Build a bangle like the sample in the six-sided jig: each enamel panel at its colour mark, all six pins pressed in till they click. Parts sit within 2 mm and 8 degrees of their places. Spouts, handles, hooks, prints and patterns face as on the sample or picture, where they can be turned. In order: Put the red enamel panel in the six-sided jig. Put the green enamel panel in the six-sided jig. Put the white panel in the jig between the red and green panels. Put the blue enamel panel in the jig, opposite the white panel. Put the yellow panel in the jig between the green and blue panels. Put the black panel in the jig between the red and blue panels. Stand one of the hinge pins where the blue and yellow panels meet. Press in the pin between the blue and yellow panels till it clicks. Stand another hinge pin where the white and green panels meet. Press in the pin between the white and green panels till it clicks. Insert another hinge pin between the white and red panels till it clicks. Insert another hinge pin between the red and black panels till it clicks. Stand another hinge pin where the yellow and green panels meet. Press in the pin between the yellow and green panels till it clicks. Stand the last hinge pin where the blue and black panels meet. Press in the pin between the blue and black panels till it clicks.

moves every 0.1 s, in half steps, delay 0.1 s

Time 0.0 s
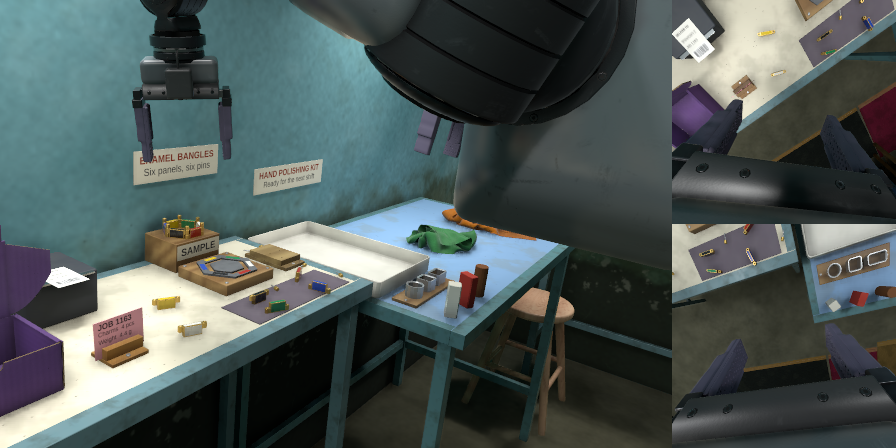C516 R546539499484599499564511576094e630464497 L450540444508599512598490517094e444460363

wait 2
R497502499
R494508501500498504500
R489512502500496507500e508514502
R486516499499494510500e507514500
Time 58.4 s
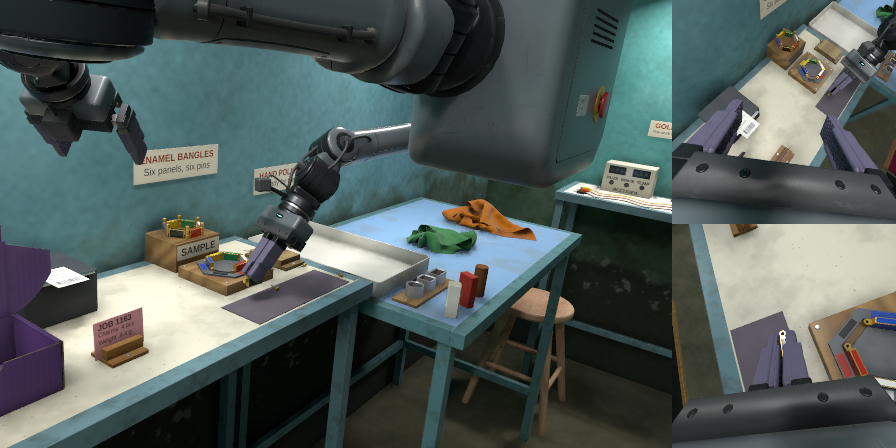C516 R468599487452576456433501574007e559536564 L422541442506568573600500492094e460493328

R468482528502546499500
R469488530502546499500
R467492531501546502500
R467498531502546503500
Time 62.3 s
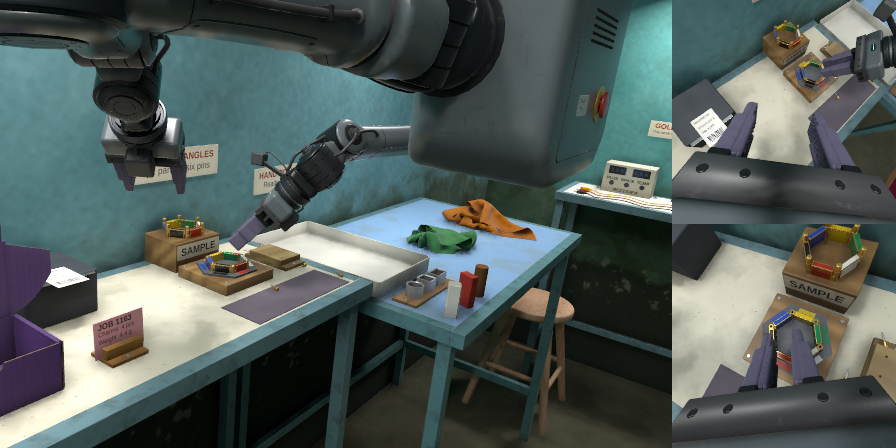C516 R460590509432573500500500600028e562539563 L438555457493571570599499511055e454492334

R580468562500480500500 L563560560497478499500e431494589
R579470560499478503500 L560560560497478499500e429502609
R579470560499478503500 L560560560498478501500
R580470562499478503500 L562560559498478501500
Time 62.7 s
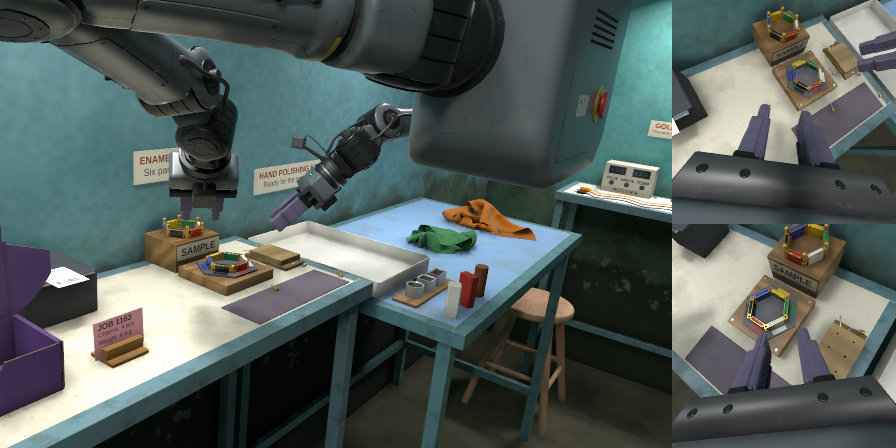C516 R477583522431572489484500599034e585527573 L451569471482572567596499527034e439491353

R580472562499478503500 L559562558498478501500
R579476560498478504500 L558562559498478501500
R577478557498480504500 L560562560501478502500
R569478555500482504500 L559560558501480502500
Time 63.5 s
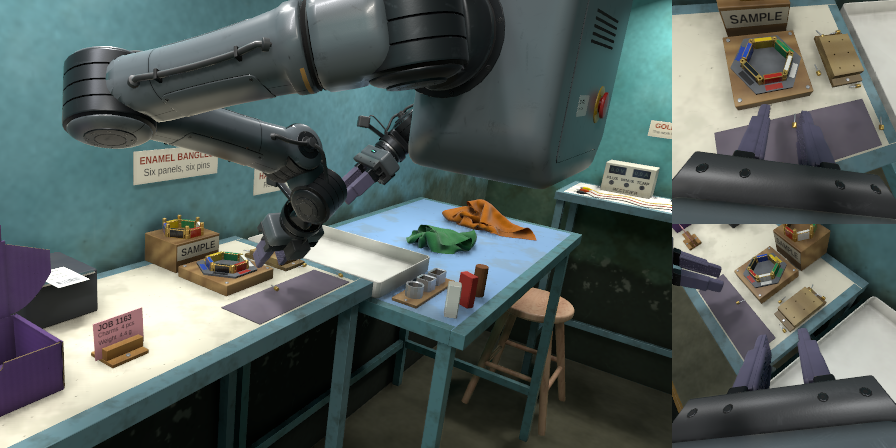C516 R508573545434569470458499591034e624500570 L477594495462572558584500555034e435519412

L515524514
L506512506
L501504502500500500500
L500500500
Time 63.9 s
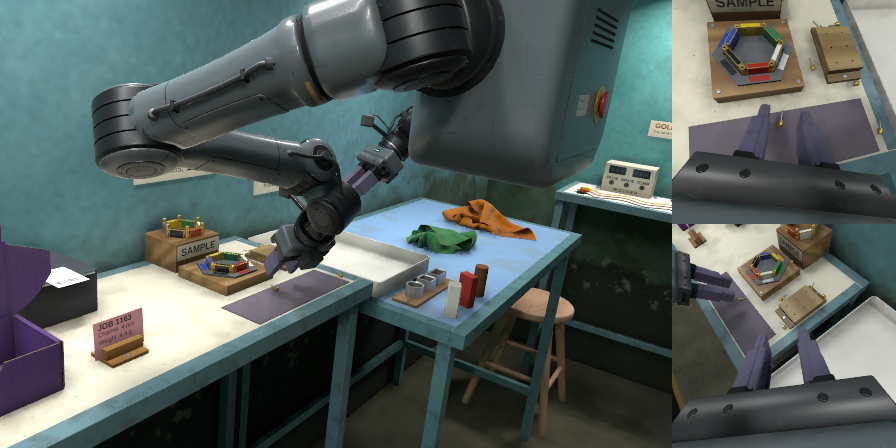C516 R509573546434568468457500590034e625498569 L480599499459572556581500558034e441529418

hold
hold
L499508503500500500482
L498516504
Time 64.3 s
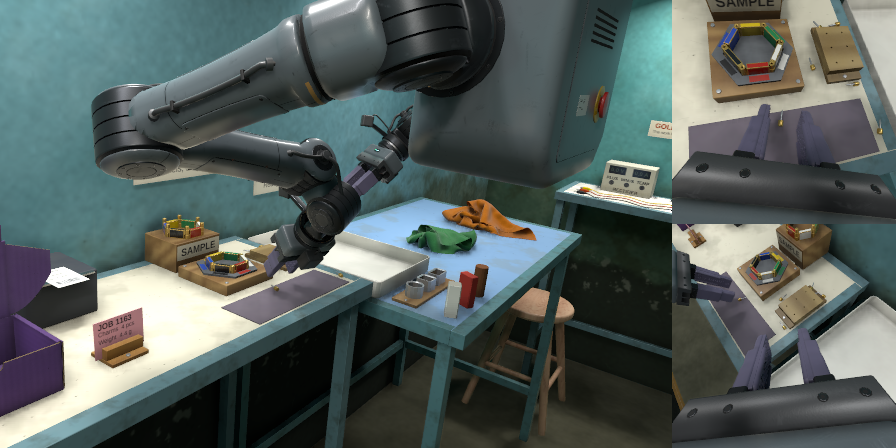C516 R509573546434568468457500590034e625498569 L480599499460572556581500558034e441529418

L495524507
L493530509500502500500
L495530507
L496524505
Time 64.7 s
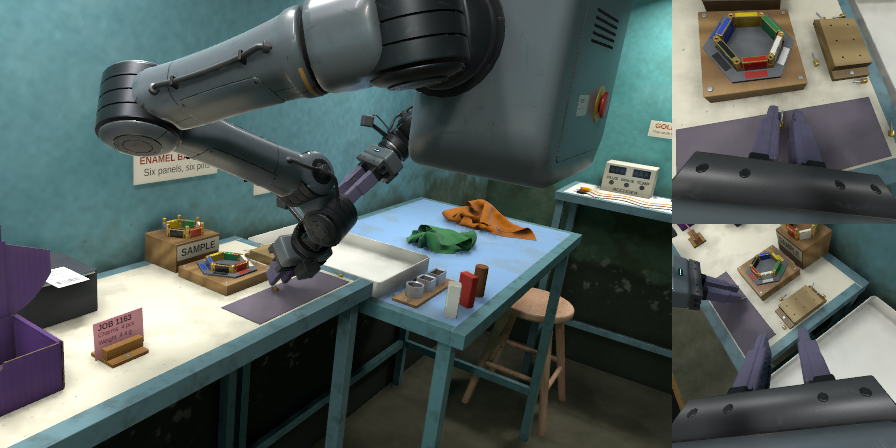C516 R509573546434568468457500590034e625498569 L479605500460572557582500558016e440523424

L500516500
L500506500500500500484
L500502500
hold
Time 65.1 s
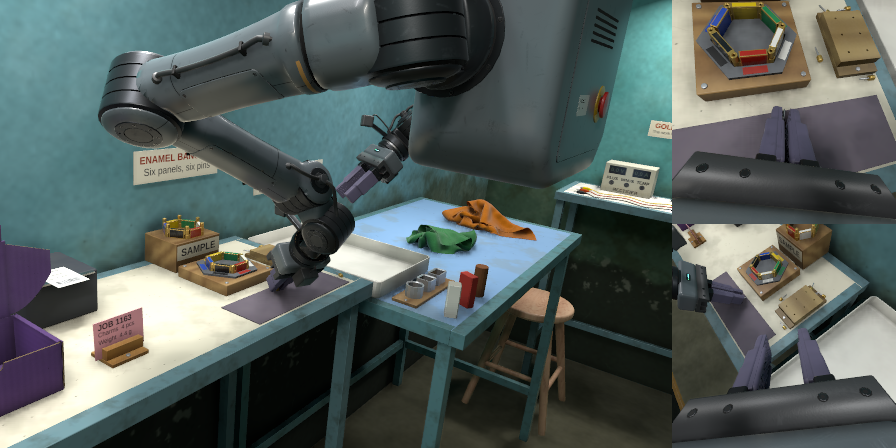C516 R509573546434568468457500590034e625498569 L479608501460572557582500558007e441521427

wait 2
L500496500
L497490499502498496500
L492482502505494488500
L486478504506490478500
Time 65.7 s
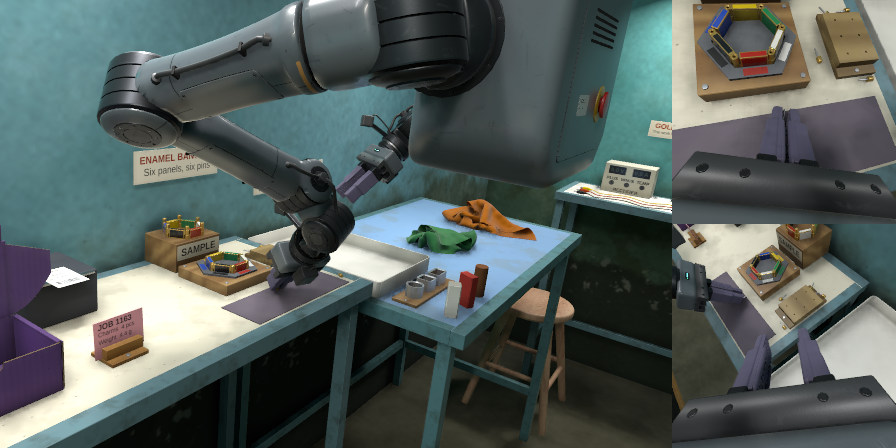C516 R509573546434568468457500590034e625498569 L478607501460572557581499558007e440520426

L478474506510484466500
L470472508512480453500
L465472511513476446500
L464474510511472443500
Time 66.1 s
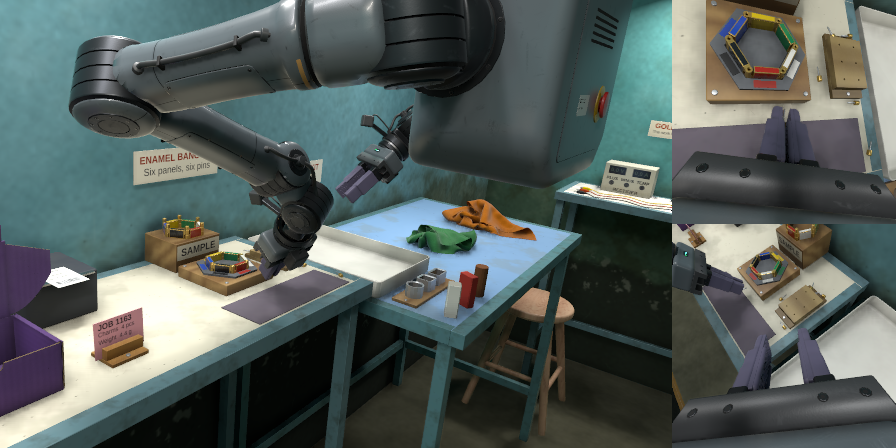C516 R509573546434568468457500590034e625498569 L474601502472577558570475567007e435516415

L467478510508472442500e488490440
L467482510504472444500
R500500500 L465484511502472443500
L464486510498470441500
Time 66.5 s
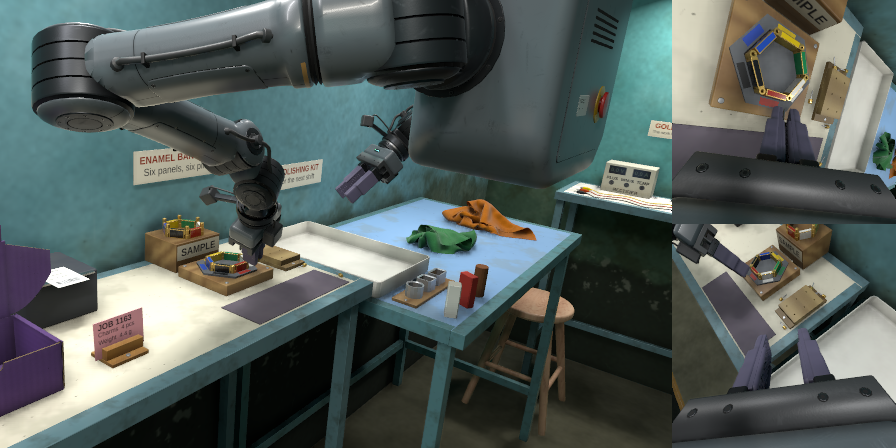C516 R509573546434568468457500590034e625498569 L466596504494580559537447576007e432514402

L464488510493470441500
L464490510490470443500
L467494510488472444500
L467498510487472445500e502504511
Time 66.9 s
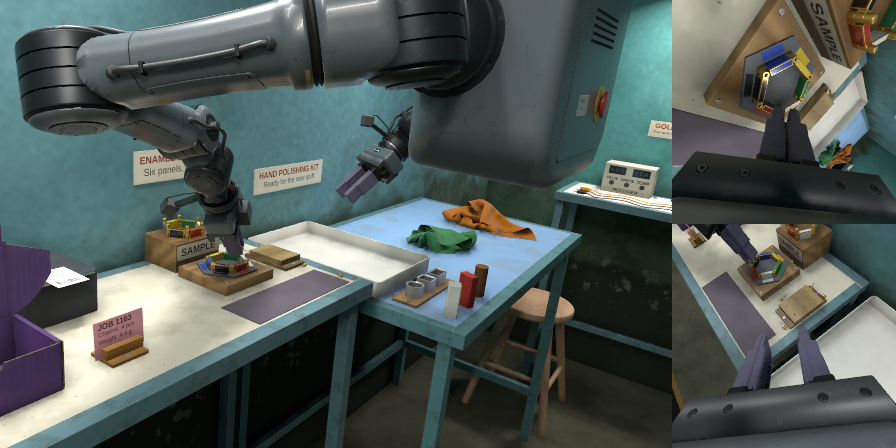C516 R509573546434568468457500590034e625498569 L458594506516581557493443582007e432515397

L467498510483472447500
L465498511479472448500
L465504511476474447500
L468506509475476450500
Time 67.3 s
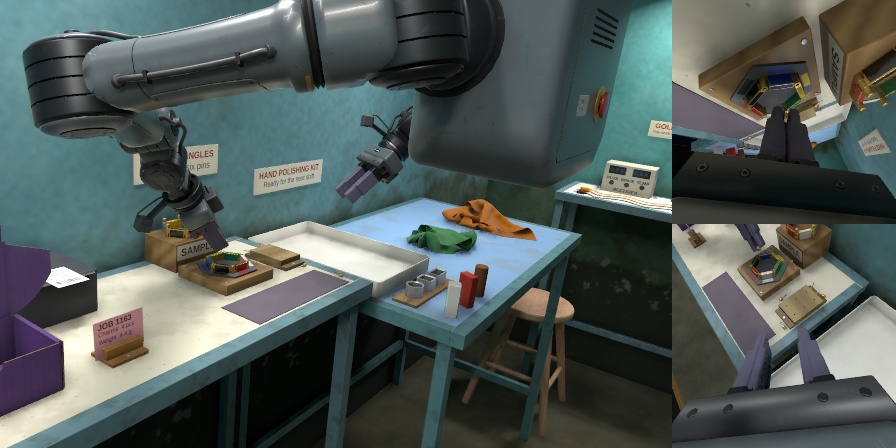C516 R509573546434568468457500590034e625498569 L450593509537577552455465582007e433516401

L475508508478480459500
L482508506484486472500
L490508503490492483500
L494508501495498491500
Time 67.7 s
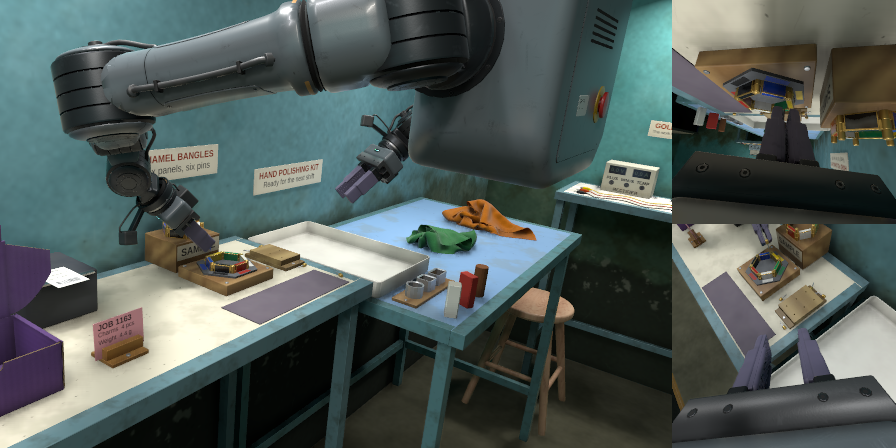C516 R509573546434568468457500590034e625498569 L444595510553570548436496577007e435518411

hold
hold
hold
L498502501
L498506501498498501500
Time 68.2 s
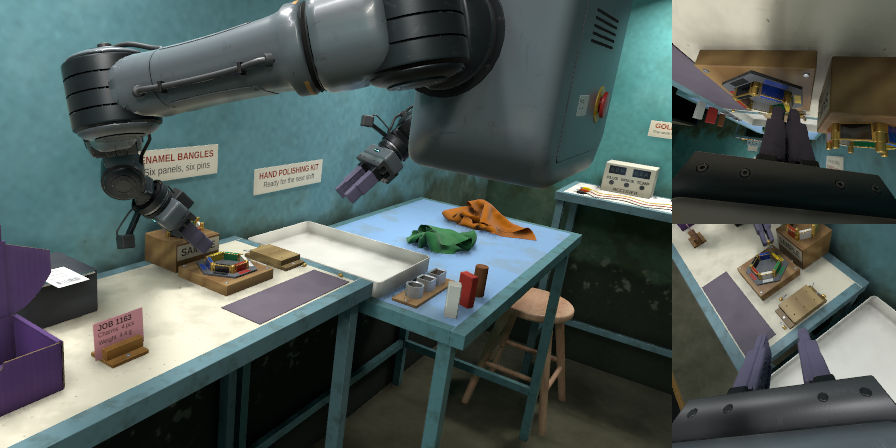C516 R509573546434568468457500590034e625498569 L444596511555569547436500577007e436519414

L500510500
L502510499
L500510500
L500510500
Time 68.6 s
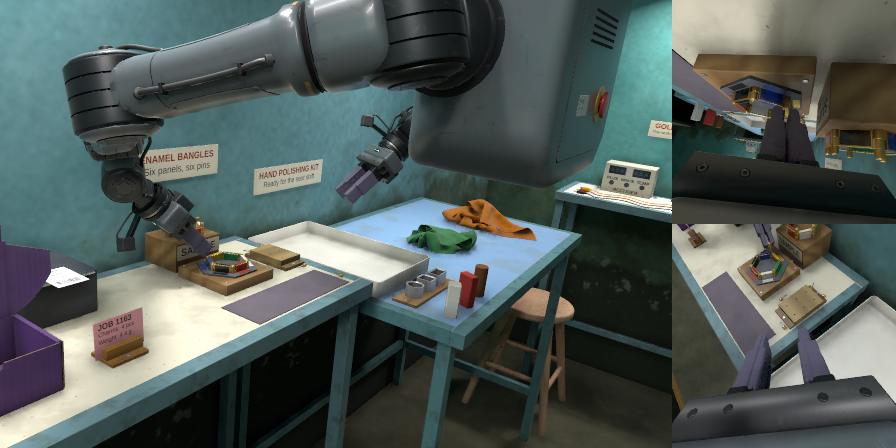C516 R509573546434568468457500590034e625498569 L444597511555570546435500576007e436519414

L500508500
hold
L500504500
hold
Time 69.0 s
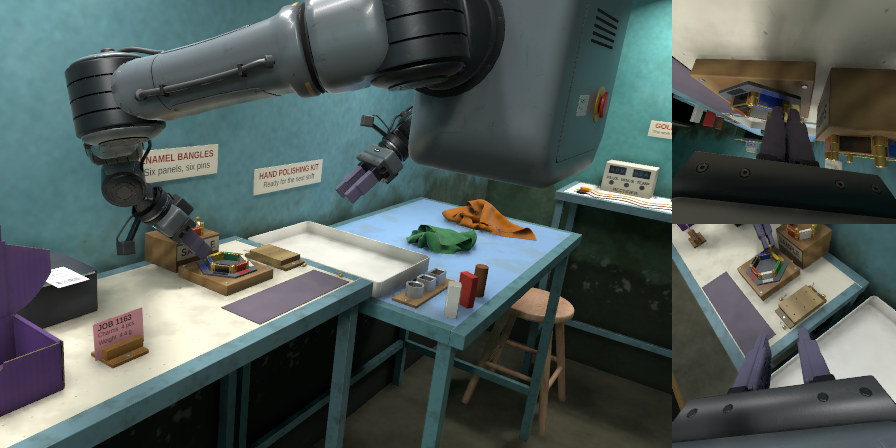C516 R509573546434568468457500590034e625498569 L443599511555570547435500576007e436520415

hold
L500500500500500500510
L500500500500500500507
hold
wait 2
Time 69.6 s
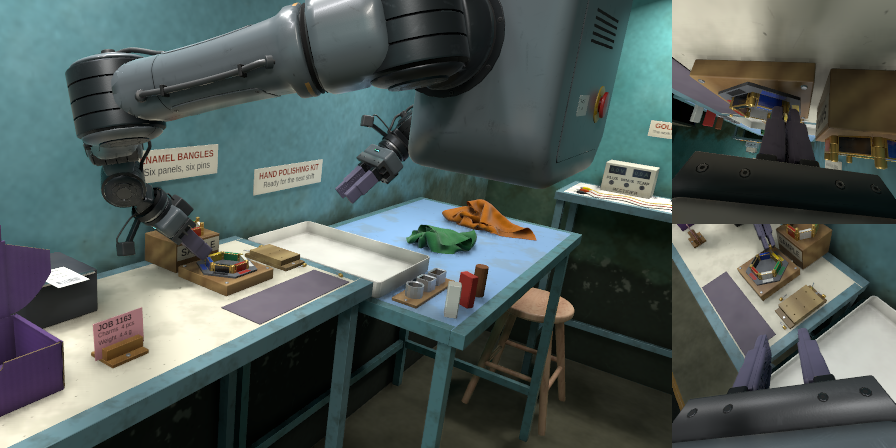C516 R509573546434568468457500590034e625498569 L443599511555570547435500576007e436520415

hold
L504496502
L509488507
L511482510
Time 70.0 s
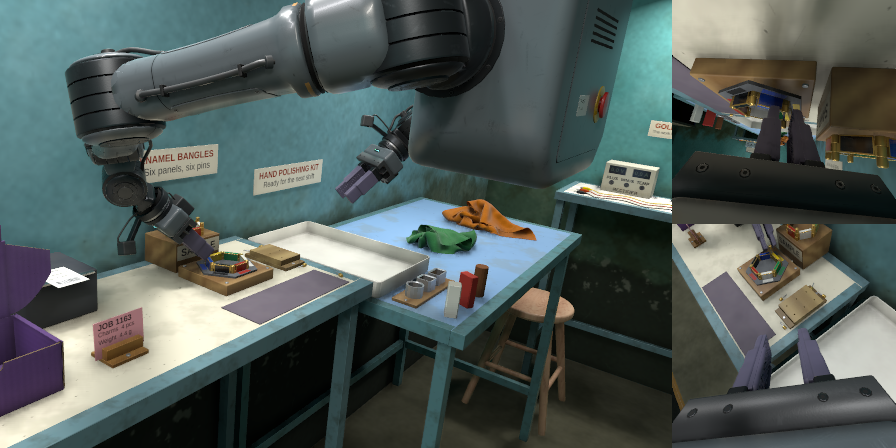C516 R509573546434568468457500590034e625498569 L444598511555570547435500576014e436520415

L513480511
L510484508
L505492504
hold
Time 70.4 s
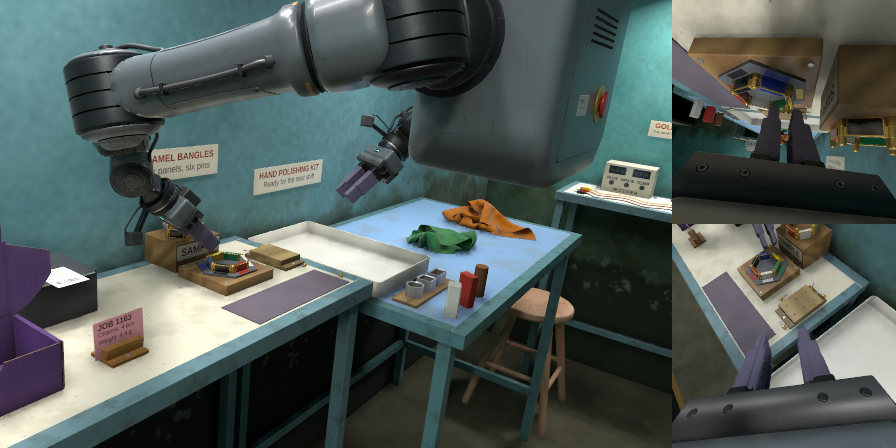C516 R509573546434568468457500590034e625498569 L446595513555570547435500576014e436519415

hold
L500502500500500500486
hold
L500500500
hold
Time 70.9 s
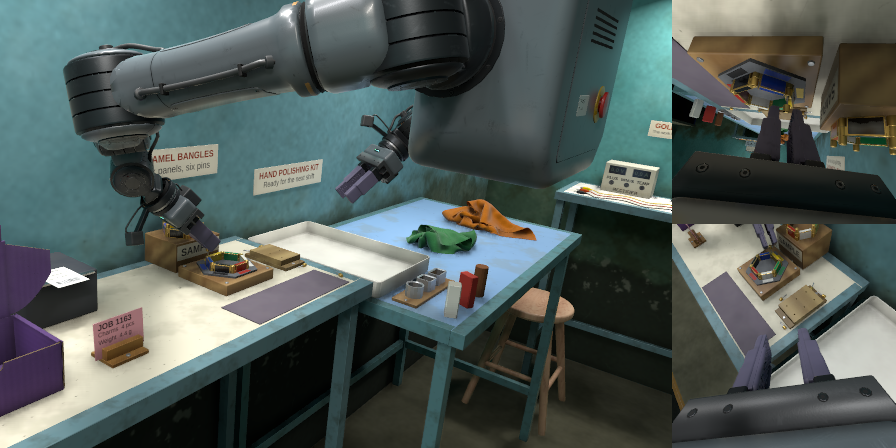C516 R509573546434568468457500590034e625498569 L446595513555570547435500576014e436519415

hold
hold
L500502500
L500506500
